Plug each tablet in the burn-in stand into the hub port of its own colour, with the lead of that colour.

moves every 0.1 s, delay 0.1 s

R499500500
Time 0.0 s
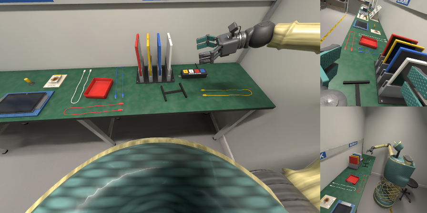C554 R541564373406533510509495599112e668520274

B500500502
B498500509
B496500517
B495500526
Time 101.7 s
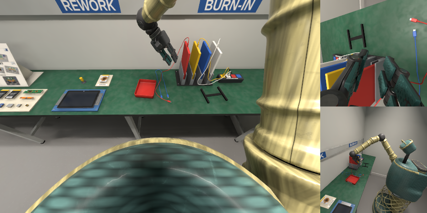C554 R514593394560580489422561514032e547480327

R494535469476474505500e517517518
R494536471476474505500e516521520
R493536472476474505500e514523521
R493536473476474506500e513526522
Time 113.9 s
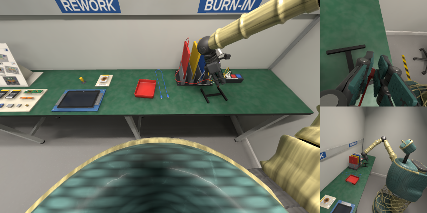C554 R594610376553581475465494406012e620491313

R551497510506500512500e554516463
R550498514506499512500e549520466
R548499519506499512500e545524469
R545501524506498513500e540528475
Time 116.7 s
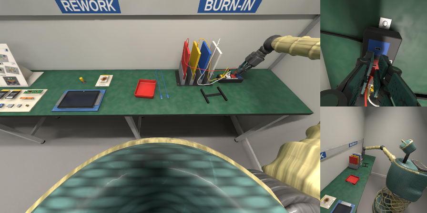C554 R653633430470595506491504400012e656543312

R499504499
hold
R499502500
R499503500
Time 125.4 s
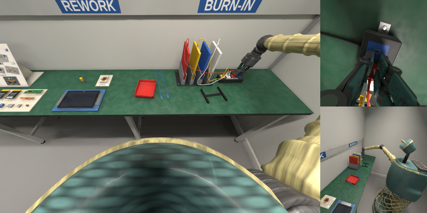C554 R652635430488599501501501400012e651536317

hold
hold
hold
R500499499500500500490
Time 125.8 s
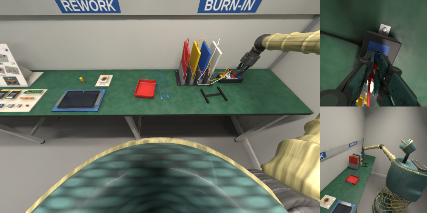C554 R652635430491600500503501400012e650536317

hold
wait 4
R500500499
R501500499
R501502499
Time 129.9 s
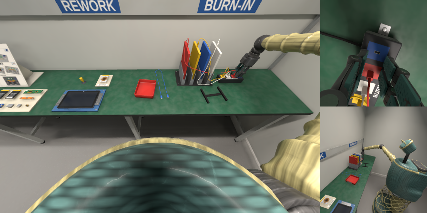C554 R652636430491600500503501400032e650536318

R502482500
R503467499
R503454499
R502448499500500499500
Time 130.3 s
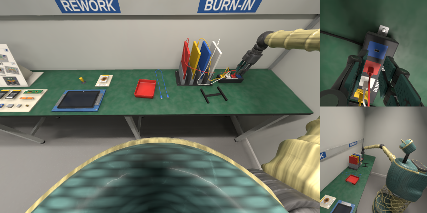C554 R653626430491600500503501400032e650531315

R500446498499501498500e497479492
R495450493497502497500
R483462481496503495500
R470474469495503492500
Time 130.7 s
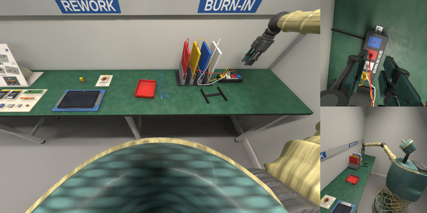C554 R652604428494600499501499400032e648520309

R464483463494504491500
R462488462494505490500e493470481
R460493464495506490500
R458495467495506490500
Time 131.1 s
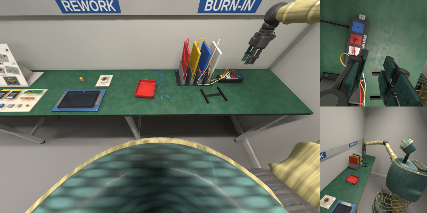C554 R638597411508599492493492401032e646506301

R455495469495507490500
R452495471495507490500e475472502
R452496473495508491500
R452498475496509491500
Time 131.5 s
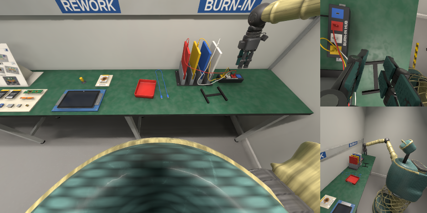C554 R619596398522596484481488402032e635493300

R451499476496509491500
R449498476495510490500e461479514
R449499477495511490500
R450500478496511491500
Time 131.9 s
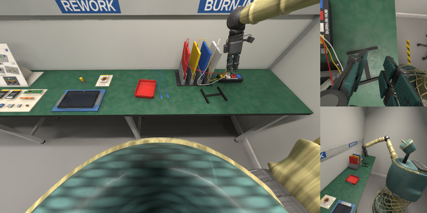C554 R598594387533591475465487407032e617482306

R449500479495511492500e456485518
R448501479495512492500e456490520
R448503481495513492500e454494521
R447505483494514492500e452497522
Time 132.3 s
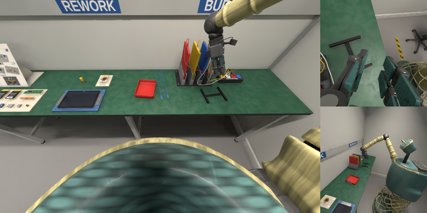C554 R576595377540584463448488415032e597477313

R446506485494514492500e452502525
R446509488493514492500e452507527
R447512492493514492500e453513530
R448516497492515492500
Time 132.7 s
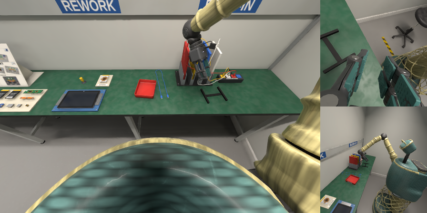C554 R553598371541575448430489429032e576479324

R449520503491515493500
R451525509491515493500
R456529516491515493500
R462532521490514493500
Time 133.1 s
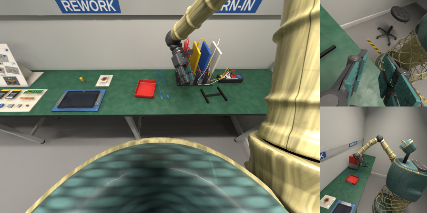C554 R532607373536562431415491448032e556493339

R466535525489514493500e472558539
R468537526489514493500e475563537
R471540524489513492500e476566533
R474541519488512493500
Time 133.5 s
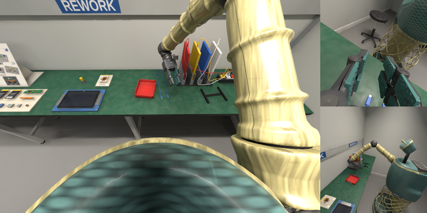C554 R517621383527546415405495468032e544519354

R482541508489510494500
R492538499491508495500
R498528494494505497500
R500519494
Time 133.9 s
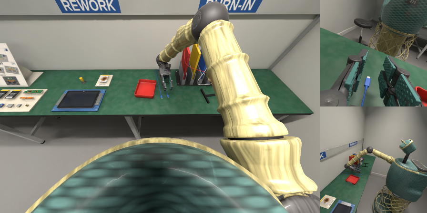C554 R511637386518530406402500481032e540539361

R500509497500501500500
R500503499
hold
hold
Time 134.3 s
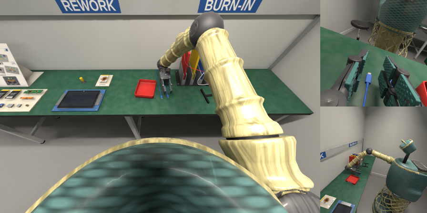C554 R511641385517529406402501483032e540541362

R500500500500500500487
R500501499
R500503499
R499504500
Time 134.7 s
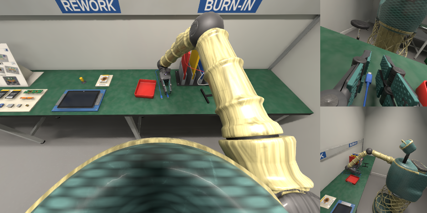C554 R511642385517529406402501483019e540541362

R499505500500500501500
R500505499
R500504499
R500504500
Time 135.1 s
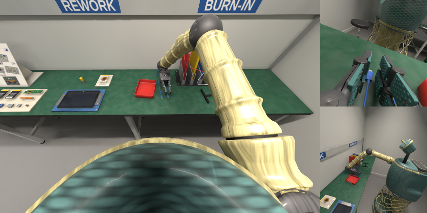C554 R511644385517529406402500483019e540542362

R500504500
R500503500
R500502500
R500502500
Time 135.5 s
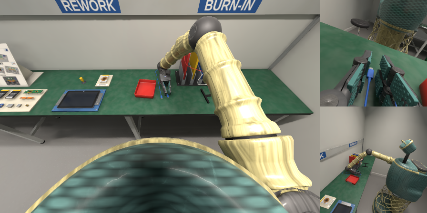C554 R511645385517529406402500483019e540544363

R500502500
R500502499
R500500500
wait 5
R500500499500500500481
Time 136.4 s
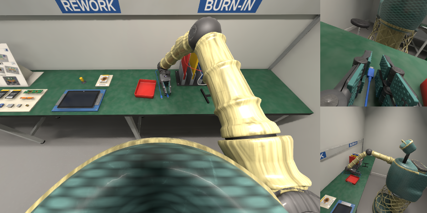C554 R511646385517529406402500483019e540544363

hold
R499499500
R499499500
hold
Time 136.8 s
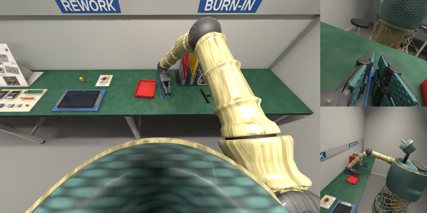C554 R511646385517529406402500483012e540544363

hold
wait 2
R500485499501498500500
R500468498503496500500
R505456496505493500500
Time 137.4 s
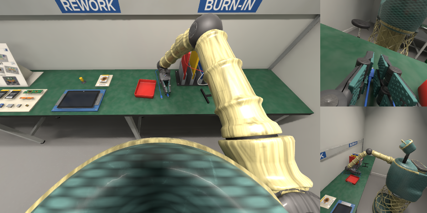C554 R511639384519531407402500480012e539537360

R512452492505491501500
R518452490505489501500
R523453488505488501500
R525454487505488501500e514450475
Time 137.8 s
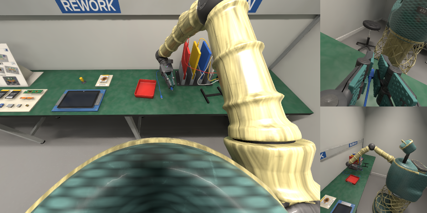C554 R519618380533539414406501465012e541514352

R527456486504488502500
R531458486503488502500
R534461487503488502500
R537465488503487502500
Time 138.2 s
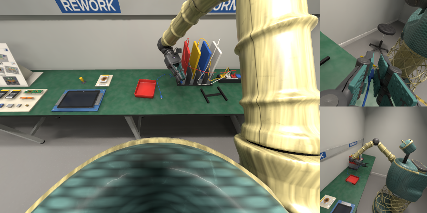C554 R532600374546545424414500449012e550494340

R541468488503487503500
R545473489502488503500e533470472
R547477490502488503500e532474473
R549481492501488504500e517472470
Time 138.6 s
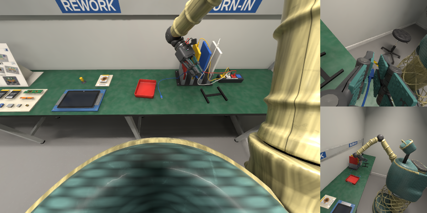C554 R552588370557551435425499433012e563480327

R549484492501488504500e516474470
R550486492501488504500e529480472
R554490494500488505500e539486474
R555493495500489505500e543490474
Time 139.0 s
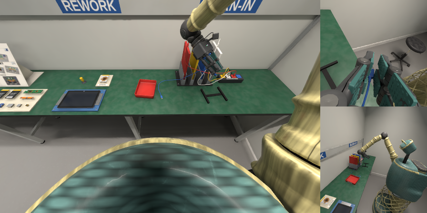C554 R574582367563556446439494421012e575471315

R553494495500490505500e544493474
R552494495500490506500e544495473
R554495495500490506500e545497473
R555498497499491507500e546501473
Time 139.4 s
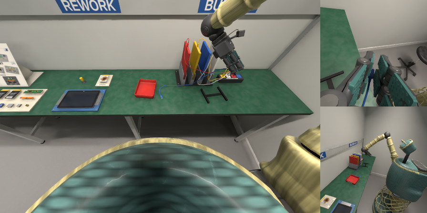C554 R598579365565562456452489413012e595469303

R554499497499491507500e546504473
R554500498500491507500e546507472
R553501498500492508500e545509472
R554503498499493509500e544513473
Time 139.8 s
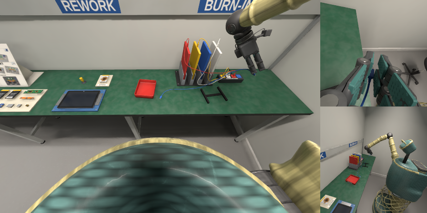C554 R621579364562569463465483408012e615471291

R554504499499493509500e543516473
R554505500500494509500e542518473
R554505500500494509500e540520475
R553507502500494510500e538523478
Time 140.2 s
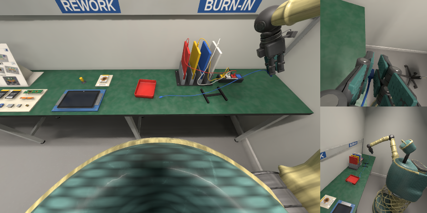C554 R644581364555578468477478405012e634479279

R552509505500495510500e536525483
R552510510500496510500e533527489
R550511515501496511500e529529496
R545514522501496511500e524531505
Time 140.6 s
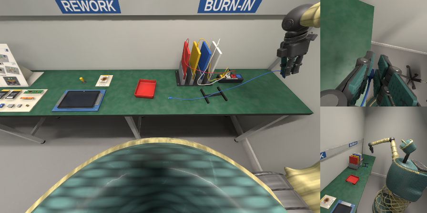C554 R667586369543586472487475404012e649491274

R539516530502496511500e520533515
R531518538502497512500e514532525
R523519543503498513500e509532533
R513519547504498513500e503531537
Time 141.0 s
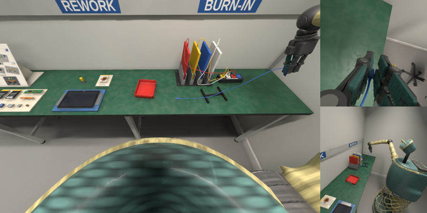C554 R681593385526593475496475403012e655505285

R505519548504498513500e499531539
R500519548505499513500
R497520548506500514500
R493521547506500514500
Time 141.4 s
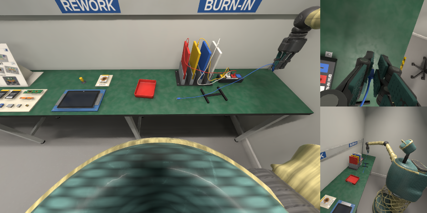C554 R682601406507598480503480402012e653518303

R487522545506500514500
R479523540507501513500
R472524535508502513500
R469526530509502513500
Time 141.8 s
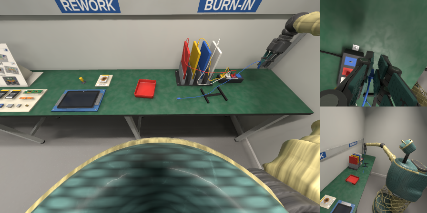C554 R673611424487599489505490401012e649531316

R470530526508502513500
R479535517507502510500e507526504
R488536508505502507500
R495528502
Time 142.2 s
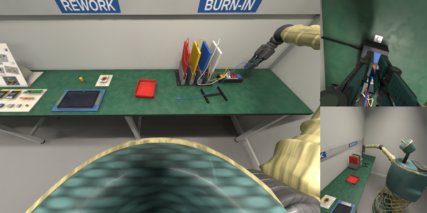C554 R664626431472596498503499400012e650541319

R497519500
R497509500501500500500
hold
hold
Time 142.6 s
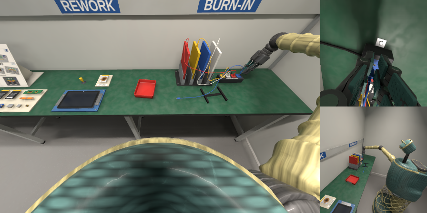C554 R663631432471596500503501400012e650544319

R499499500
hold
hold
hold
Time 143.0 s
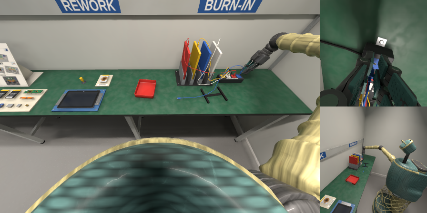C554 R664631432471596500503501400012e651544319

R500501499
R499502498
R499503498
R500503499
